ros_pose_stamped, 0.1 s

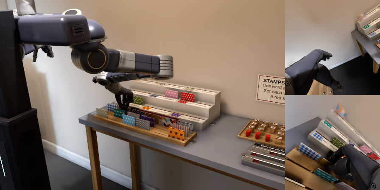R 472 -68 60, 6 -1 -100, 99 -15 6, 0, tips 15 38 125, 24 53 126, 7 53 126, -10 40 66, -21 39 59. L 372 350 320, 0 0 -100, -100 0 0, 96, tips 15 12 123, 21 -106 124, 4 -106 125, -13 -107 122, -28 -104 102. Base. Camera -626 -808 589, 82 47 -33, 48 -88 -5
right_pose: {position: {x: 0.4719, y: -0.0683, z: 0.0601}, orientation: {x: 0.756, y: 0.653, z: 0.020, w: 0.023}}
right_gripper: {position: 0.0000}
right_thumb: {thumb_x: 0.0148, thumb_y: 0.0379, thumb_z: 0.1248}
right_index: {index_x: 0.0239, index_y: 0.0528, index_z: 0.1259}
right_middle: {middle_x: 0.0066, middle_y: 0.0527, middle_z: 0.1259}
right_ring: {ring_x: -0.0098, ring_y: 0.0402, ring_z: 0.0658}
right_little: {little_x: -0.0214, little_y: 0.0392, little_z: 0.0594}
left_pose: {position: {x: 0.3717, y: 0.3502, z: 0.3199}, orientation: {x: 0.707, y: -0.707, z: -0.001, w: 0.001}}
left_gripper: {position: 0.0960}
left_thumb: {thumb_x: 0.0151, thumb_y: 0.0120, thumb_z: 0.1231}
left_index: {index_x: 0.0211, index_y: -0.1057, index_z: 0.1242}
left_middle: {middle_x: 0.0040, middle_y: -0.1062, middle_z: 0.1253}
left_ring: {ring_x: -0.0125, ring_y: -0.1069, ring_z: 0.1215}
left_little: {little_x: -0.0281, little_y: -0.1044, little_z: 0.1022}
base: {forward: 0.0000, left: 0.0000, turn_left: 0.000}

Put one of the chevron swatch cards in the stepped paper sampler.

right_pose: {position: {x: 0.4733, y: -0.0689, z: 0.0741}, orientation: {x: 0.756, y: 0.653, z: 0.020, w: 0.023}}
right_thumb: {thumb_x: 0.0158, thumb_y: 0.0418, thumb_z: 0.1232}
right_index: {index_x: 0.0232, index_y: 0.0526, index_z: 0.1252}
right_middle: {middle_x: 0.0061, middle_y: 0.0524, middle_z: 0.1251}
right_ring: {ring_x: -0.0098, ring_y: 0.0402, ring_z: 0.0638}
right_little: {little_x: -0.0214, little_y: 0.0392, little_z: 0.0574}
left_pose: {position: {x: 0.3718, y: 0.3502, z: 0.3199}, orientation: {x: 0.707, y: -0.707, z: -0.002, w: 0.000}}
